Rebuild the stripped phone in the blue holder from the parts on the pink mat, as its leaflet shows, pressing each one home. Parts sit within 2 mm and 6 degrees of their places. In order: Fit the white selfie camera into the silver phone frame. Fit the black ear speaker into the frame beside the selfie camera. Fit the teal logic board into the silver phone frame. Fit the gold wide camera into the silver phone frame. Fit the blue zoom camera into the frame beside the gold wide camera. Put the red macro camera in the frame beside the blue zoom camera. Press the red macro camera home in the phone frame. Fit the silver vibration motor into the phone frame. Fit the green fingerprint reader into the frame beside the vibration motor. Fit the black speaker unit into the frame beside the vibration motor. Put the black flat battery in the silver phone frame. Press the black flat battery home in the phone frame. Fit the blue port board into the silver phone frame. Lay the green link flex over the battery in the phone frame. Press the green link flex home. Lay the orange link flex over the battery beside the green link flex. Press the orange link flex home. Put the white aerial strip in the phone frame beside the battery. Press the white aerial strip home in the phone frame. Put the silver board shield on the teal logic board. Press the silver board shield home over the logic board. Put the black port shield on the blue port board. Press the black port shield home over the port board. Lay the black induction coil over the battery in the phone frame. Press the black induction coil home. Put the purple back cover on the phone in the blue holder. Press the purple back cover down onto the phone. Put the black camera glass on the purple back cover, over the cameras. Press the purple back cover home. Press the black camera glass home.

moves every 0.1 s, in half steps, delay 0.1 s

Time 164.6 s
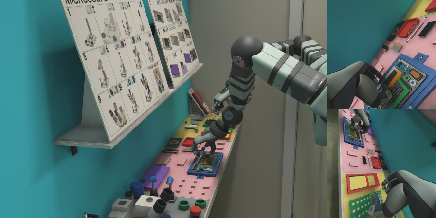C516 R560623641499600500405499470022t514516590i513563592m505537562r492534556e649557661 L532640569494600502594506465007t515475591i515447592m505464562r492466556e560539519

hold
L501502498
L501506498
L501508498
L503506497
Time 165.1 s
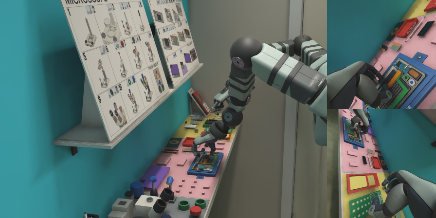C516 R560623641499600499405499470022t514516590i513563592m505537562r492534556e649557661 L532642569494600502593506465007t515475590i515447592m505464562r492466556e559540519

L503504497t499500500
hold
L499502498
L496502499
L494502498t500500501
L494502498
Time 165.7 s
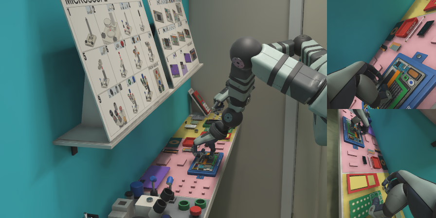C516 R560623641499600499405499470022t514516590i513563592m505537562r492534556e649557661 L532642569494600502593506465007t514475590i515447592m505464562r492466556e559540519

L494500498
L494502498
hold
L501500498
L501494496t500500501
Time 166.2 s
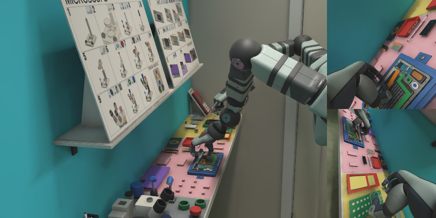C516 R560623641499600500405499470022t514516590i513563592m505537562r492534556e649557661 L530642569494600502593506465006t514474590i515447592m505464562r492466556e559540519

L501486496
L501486496502492501500
L501490496502484501500
L502498499502482501500t500500499
L502502499500482500500
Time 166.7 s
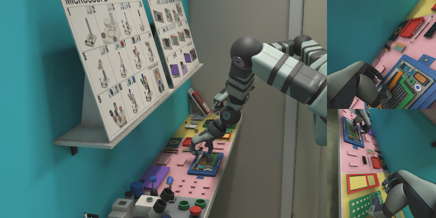C516 R560623641499600500405499470022t514516590i513563592m505537562r492534556e649557661 L530640569494600502595506470007t514474591i515447592m505464562r492466556e560539519

L501502496
hold
hold
hold
L500498485500502500500
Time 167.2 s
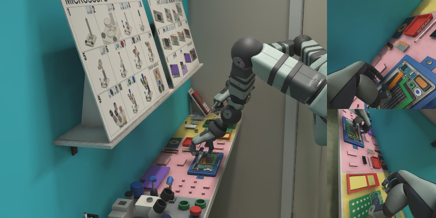C516 R560623641499600500405499470022t514516590i513563592m505537562r492534556e649557661 L530640569494600502597506478006t514474590i515447592m505464562r492466556e561540522

L498496472500504500500
L496496457500508500500
L495498451500510500500
L496502455500508500500
L499504468
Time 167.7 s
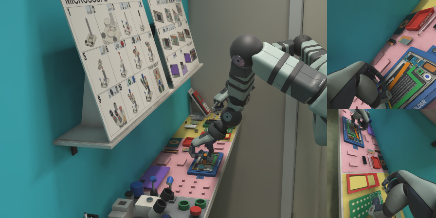C516 R560623641499600500405499470022t514516590i513563592m505537562r492534556e649557661 L529640560494600502596506472006t514474590i515447592m505464562r492466556e558537513

L500504485500502500500
hold
hold
L501498496
hold
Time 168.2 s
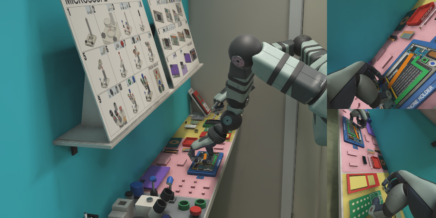C516 R560623641499600499405499470022t514516590i513563592m505537562r492534556e649557661 L529641558494600502596506471006t514474590i515447592m505464562r492466556e557537512

L501502498
L502506499
L502508499
L501506498
hold
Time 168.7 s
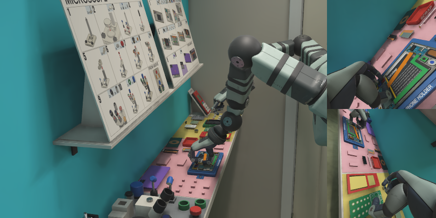C516 R560623641499600499405499470022t514516590i513563592m505537562r492534556e649557661 L529642557494600502596506471006t514474590i515447592m505464562r492466556e557538512

L501502496500502500500t500500501
L499502498500506500500
L496502499500508500500i500499501
L494502500500510500500
L494502500500510500500
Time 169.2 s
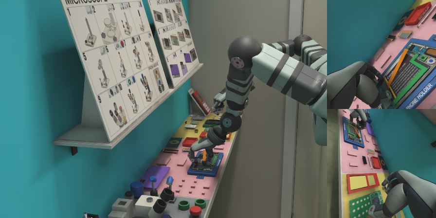C516 R560623641499600500405499470022t514516590i513563592m505537562r492534556e649557661 L528642558494600502594506468006t514474590i515447591m505464562r492466556e556538511

L492502500500512500500
L494502500500510500500
L496502499499506502500
L499500498
L499494498
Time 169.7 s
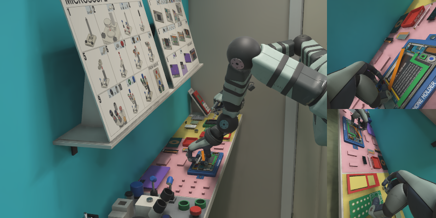C516 R560623641499600500405499470022t514516590i513563592m505537562r492534556e649557661 L527642558494600502591506460007t514474590i515446592m505464562r492466556e555538508

L501488498
L504486507502494501500
L509490519502488499500
L513494535502480499500
L517498544500476500500
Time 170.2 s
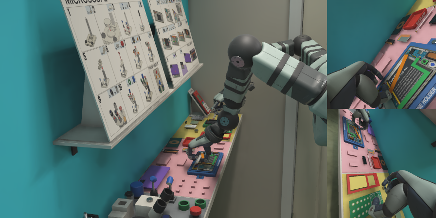C516 R560623641499600500405499470022t514516590i513563592m505537562r492534556e649557661 L527640560494600503593506463007t514474591i515446592m505464562r492466556e557537510

L514502539500480500500
L511502526500486500500
L506500510502492501500
hold
hold
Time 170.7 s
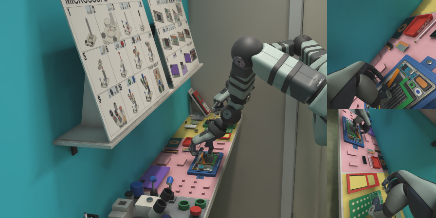C516 R560623641499600499405499470022t514516590i513563592m505537562r492534556e649557661 L530640569495600502597506478007t514474591i515446592m505464562r492466556e561540522

hold
L504498487496494499500
L506494471490488497500
L510494457486482498500e503498503
L510496449484478498500
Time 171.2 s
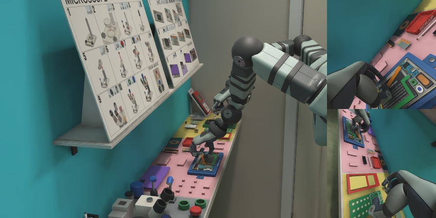C516 R560623641499600499405499470022t514516590i513563592m505537562r492534556e649557661 L531640566495600499598504482007t514474591i515446592m505464562r492466556e561539522

L509500453485480496500
L507500467488486497500
L505500483
L502500492
hold
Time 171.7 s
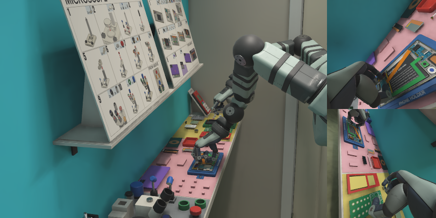C516 R560623641499600499405499470022t514516590i513563592m505537562r492534556e649557661 L533640556499599487600501496007t514474591i515446592m505464562r492466556e562539523

hold
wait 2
L502502499500506500500
L500504500501514498500
L499506498501518498500
L499506498501518498500
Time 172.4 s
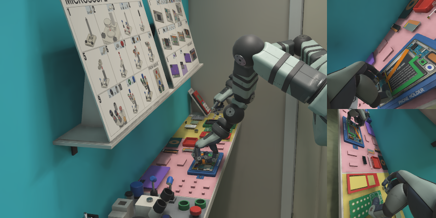C516 R560623641499600499405499470022t514516590i513563592m505537562r492534556e649557661 L533641556499599487600500491007t514474591i515446592m505464562r492466556e562539522

L501506498501512498500
L502504499
L502504499
hold
L501502498
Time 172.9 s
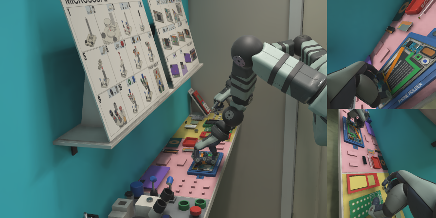C516 R560623641499600499405499470022t514516590i513563592m505537562r492534556e649557661 L532642556499599488598499482006t514474590i515446592m505464562r492466556e560539520

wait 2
L501502496t500498500i500504499
Lt501496500i501506499
Li501505500
Li500505500
Li500505500
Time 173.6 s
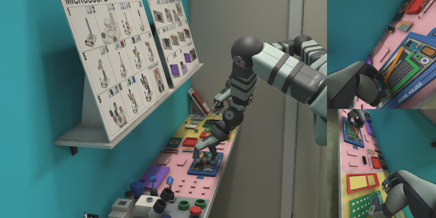C516 R560623641499600499405499470022t514516590i513563592m505537562r492534556e649557661 L532642556499599488598499482000t515471590i516452592m505464562r492466556e560539520

Lt500498501i500501500
Lt500501500i500501499
Lt500499499i501504498m500500498r500500498
Lm500500497
Lt500497499i501505498r500500497
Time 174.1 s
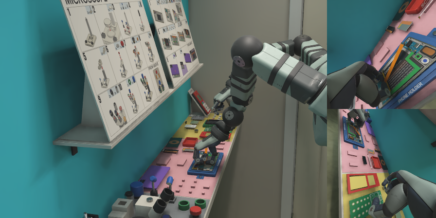C516 R560623641499600499405499470022t514516590i513563592m505537562r492534556e649557661 L532642556499599488598499482000t515471589i516454592m506464561r492466555e560539520

Lm500500497
Lm500500497r500500498
Lr500500498
Lm500500497r500500498
hold
Lr500499498
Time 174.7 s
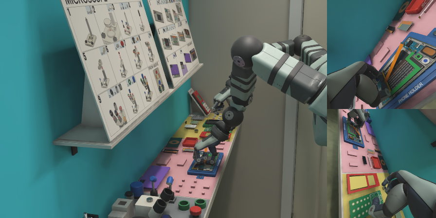C516 R560623641499600499405499470022t514516590i513563592m505537562r492534556e649557661 L532642556499599488598499482000t515471590i516454592m506463555r492466550e560539520

hold
Lm500499499
hold
Lr500499499
hold
L501498496
L501496496
L501494498
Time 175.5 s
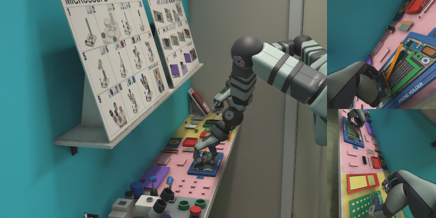C516 R560623641499600499405499470022t514516590i513563592m505537562r492534556e649557661 L532642556499599488598499482000t515470589i516455592m506463554r492464548e560539520

L502490499t500497500i500503499
L502488499
hold
L501496498t500497499i500503499
hold
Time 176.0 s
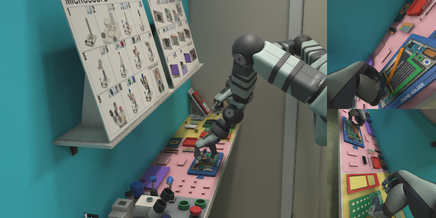C516 R560623641499600499405499470022t514516590i513563592m505537562r492534556e649557661 L532640556499599488598499482000t515467589i516458591m506463554r492464548e561538519

Li501503499
Lt500499500i500502499m500500501
Lr500500501
R498500491t500504500i500496500 L500494494i500501499m500500502r500501502
R492502477500502500500t501507500i501493500 L499484489t500502500i499496500m500499503r500501504
R482504460500506500500t501510500i501492500 L492474477502502499500t500505500i499491500m500501506r500501505
R475508441500510500500t501508500 L482470460504506499500t500506501i499490501m500500504r500501505
R466510424501512502500t500503500i500499500 L474470438506508500500
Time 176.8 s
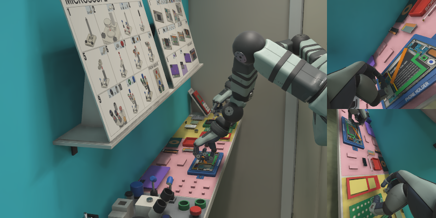C516 R558624637499600499404499472013t514522591i514557592m505537562r492534556e646555660 L532637555499599488598499482000t514469590i516454591m506463558r492466552e561535516

R459514409501514502500t500500498i501494497m500500499r500500499 L468472424509508498500m499500502
R455516404499514502500t499495500i500498500m500500501r500499500 L463476417509508496500
R453518401499514502500t500498500i500498500m500500501 L463482412509510496500
R455518404499514502500t500502501m500500501e396486450 L467488420507510498500m500500501
R457520403499516502500t501510497i502491496m500500498r500501498e394492441 L472490432506508500500
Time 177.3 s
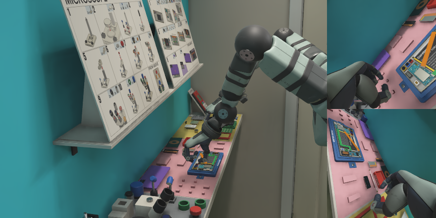C516 R546628614498600500401498483009t514523590i515553591m505536563r492533556e624547653 L523631536500600496597499474006t514474591i515447592m505463562r492466555e558530488

R457520404499516504500t500501500i500499500m500500499r500501500e396496429 L479496450504506499500
R457522404501514504500t501500500i500499500e399500417 L487502467504504499500
R461522412499514502500t500498501i499504502m500500501r500500501e413508419 L493504481
R464522423499512502500
R473522442499508502500
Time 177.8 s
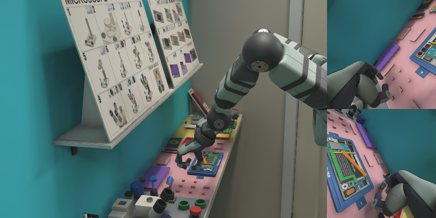C516 R534634589497600500400497497004t515526590i515550591m505536562r492534555e598547634 L517631524501600500595499469006t514474591i515447592m505463562r492466555e559532470

R486520463499506502500
R493514481
R500506494
hold
hold
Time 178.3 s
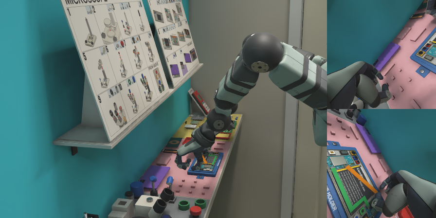C516 R530639580496600499400496502005t515527590i515552591m505536562r492534556e589549624 L517631524501600500595499469006t514474591i515447592m505463562r492466555e559532470

hold
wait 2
R503498505
L501498502
hold
hold
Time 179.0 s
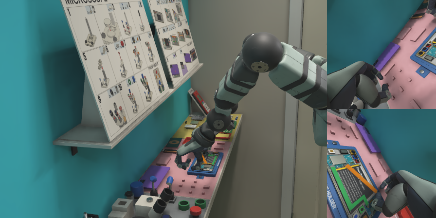C516 R530639580496600499400496502005t515527590i515552591m505536562r492534556e590549624 L517630524501600500595499469006t514474591i515447592m505463562r492466555e558532470

hold
R502506499
R501510498
R500512500
R502508501
R502506501
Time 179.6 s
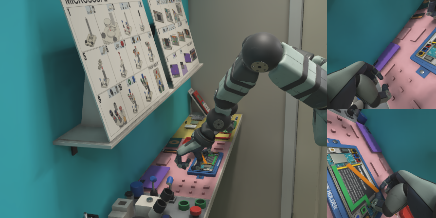C516 R530640580496600499400496502005t515527590i515552591m505536562r492534556e589550624 L517630524501600500595499469006t514474591i515447592m505463562r492466555e558532471

hold
R502500501
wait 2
Rt500504500i500497500
Rt500505500i501495500
hold
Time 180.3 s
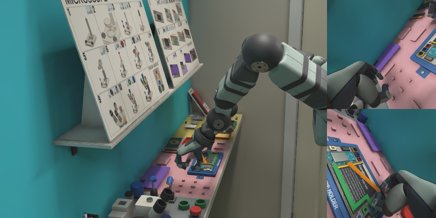C516 R530641580496600499400496502002t515528590i515551592m505536562r492534556e589551624 L517630524501600500595499469006t514474591i515447592m505463562r492466555e558532471

Rt500503500i501495500
Rt500498500i500499499
Rt500501499i500497498m500500499r500500499
Rt500502498i500496497m500500497r500500497
Rt500504498
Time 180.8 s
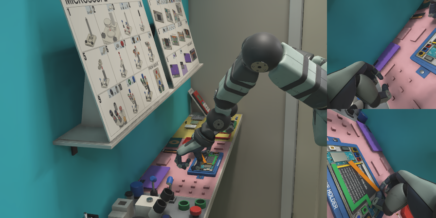C516 R530641580496600499400496502000t515530590i515548591m505536562r492534555e589551624 L517631524501600500595499469006t514474591i515447592m505463562r492466555e558532471

Rm500500497
Rm500500497r500500498
Rr500500498
Rm500500497r500500498
hold
Rm500500498r500500498
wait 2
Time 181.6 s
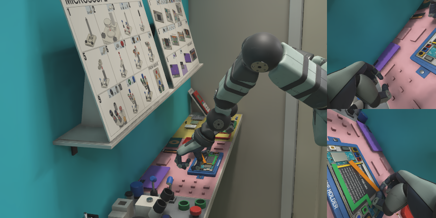C516 R530641580496600499400496502000t515530590i515548591m505536555r492534549e589551624 L517630524501600500595499469006t514474591i515447592m505463562r492466555e558532471

Rm500501499r500501499
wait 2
R502496499
R502494499
R502492501
R502490501
R502490501
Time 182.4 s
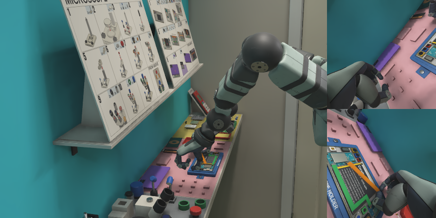C516 R530641580496600499400496502000t515530590i515548591m505537554r492535548e589551624 L517630524501600500595499469006t514474591i515447592m505463562r492466555e558532471

R502492501
hold
hold
hold
R508498500502512499500
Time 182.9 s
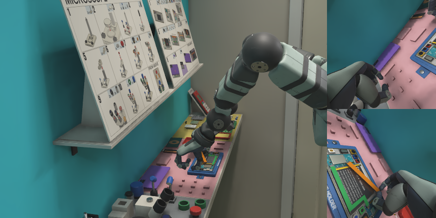C516 R530639580496600499400496502000t515530590i515548591m505537554r492535548e589550624 L517630524501600500595499469006t514474591i515447592m505463562r492466555e558532471

R515498500504524499500
R515498498506530500500
R515498498506530500500
R515498498506528500500
R515498498506528502500
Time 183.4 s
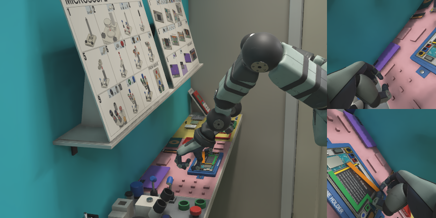C516 R533639580497600504403496524000t515530590i515548591m505537554r492535548e586548616 L517630524501600500595499469006t514474591i515447592m505463562r492466555e558532471

R515498500504530501500
R515498500504528499500e486510463
R510498501504518499500
hold
hold
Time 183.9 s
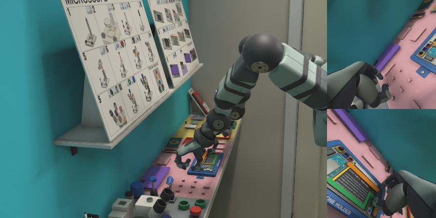C516 R535639580498600508410494543000t515530590i515548591m505537554r492535548e582549606 L517631524501600500595499469006t514474591i515447592m505463562r492466555e559532470

R504500501 L504498501
R504500501498498499500
R504504501494496500500
R502506501489494503500
R504506501491494504500
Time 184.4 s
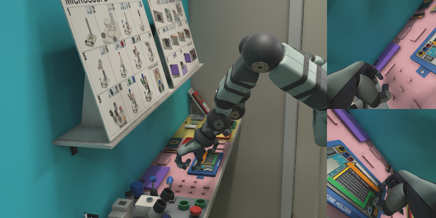C516 R536640580498600505409496542000t515530590i515548591m505537554r492535548e583549607 L517630524501600500595499469006t514474591i515447592m505463562r492466555e559532470

R504504501
R502504501
hold
hold
hold
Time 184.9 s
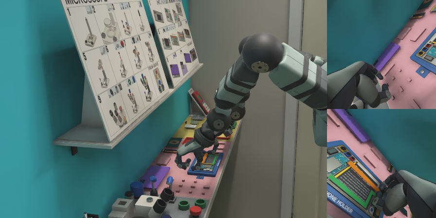C516 R535641580496600503408496540000t515530590i515548591m505537554r492535548e583550610 L517630524501600500595499469006t514474591i515447592m505463562r492466555e559532470

Rt500503499i500497499
Rt500501500i500499500
Rt500499500i500501500
hold
Rt500498500i500502500
Rt500497500i500503500m500500501r500500501
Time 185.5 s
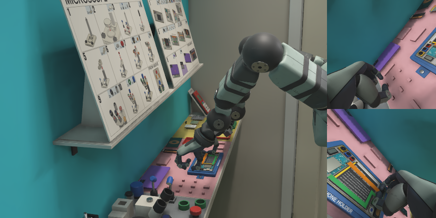C516 R535641580496600502408496540001t515529590i515548591m505537554r492535548e583550610 L517630524501600500595499469006t514474591i515447592m505463562r492466555e559532470

Rt500497500i499504500m500499502r500499502
hold
Rm500499504r500499503
Rr500500503
Rm500500503
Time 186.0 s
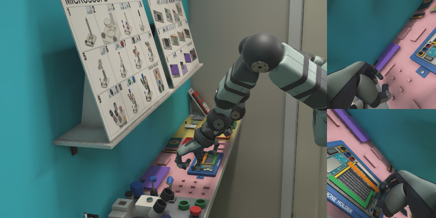C516 R535641580496600502408496540005t514526590i515552592m505536557r492534551e583550610 L517630524501600500595499469006t514474591i515447592m505463562r492466555e559532470

hold
hold
R504494501
R502490499
R496488491m500500501r500500501
R489490480499502502500m500500502r500500502
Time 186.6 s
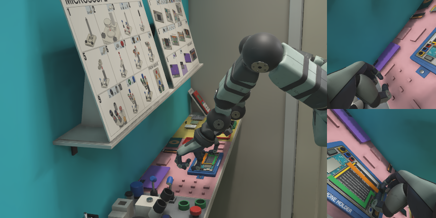C516 R536640580496600502408496540006t514526590i515553592m505536559r492534553e583549610 L517630524501600500595499469006t514474591i515447592m505463562r492466555e559532470

R483494466500502506500
R477498458500502508500m500500502
R479502463
R486504475499500504500
R495502488
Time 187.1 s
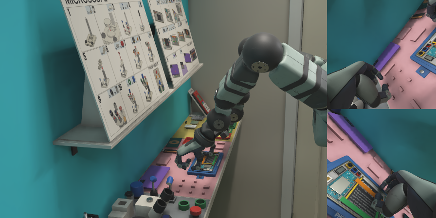C516 R530639571493600502409492541006t514526590i515553592m505536562r492534555e581550602 L517631524501600500595499469006t514474591i515447592m505463562r492466555e559532470

hold
hold
hold
R502502501
R502506501502502501500
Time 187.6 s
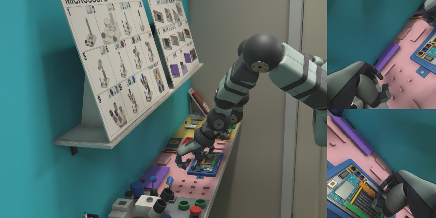C516 R529639570491600502409491541006t514526590i515553592m505536562r492534555e580551600 L517630524501600500595499469006t514474591i515447592m505463562r492466555e559532470

R504510501
R504510501
R503512503t500500501
R501514502
R501514502t500499503
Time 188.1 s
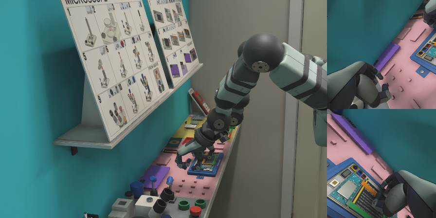C516 R530641569491600503410491542005t514527588i515553592m505536562r492534555e580552599 L517630524501600500595499469006t514474591i515447592m505463562r492466555e559532470

Rt501498503
R501504504t501498504
R501496504
R501492502t501497504
R503490503
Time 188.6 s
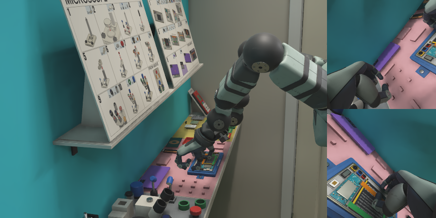C516 R529640569491600503410491542005t514526590i515553592m505536562r492534555e580552599 L517631524501600500595499469006t514474591i515447592m505463562r492466555e558532471

hold
R504494501t500500499
Rt500502498
hold
R503496503t500499499i500502500 L503498505
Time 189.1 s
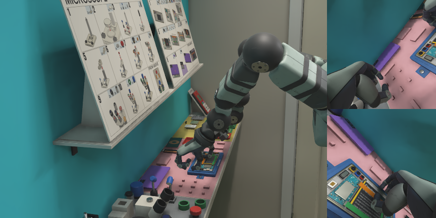C516 R529639570491600503410491542007t515525592i515553592m505536562r492534555e580551599 L517630524501600500595499469006t514474591i515447592m505463562r492466555e559532470

R506488510500496500500t499495500i499505500 L504500516
R510480522500492500500t499491500i499509500 L508502531
R519474543498488499500t499491501i499508500e521482564 L512502553500498500500
R528472564499482498500t499494500e534478591 L515504573e484504572
R537472583499476498500e556476611 L518506590e487510590
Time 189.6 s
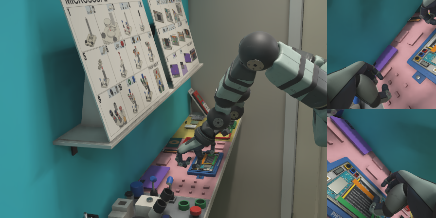C516 R531636574492600502408491537018t514518591i514561592m505536562r492534555e583547607 L518631530501600500595499470006t514474591i515447592m505463562r492466555e557532477

R542474593501474496500i500501500e575482623 L521508602500498500500e492512602
R545474598501472496500 L522508606e499516606
R543476596499470498500 L522508606500498500500e504522603
R543478596499470498500 L520510604
R543480597501470496500 L520512604500498500500
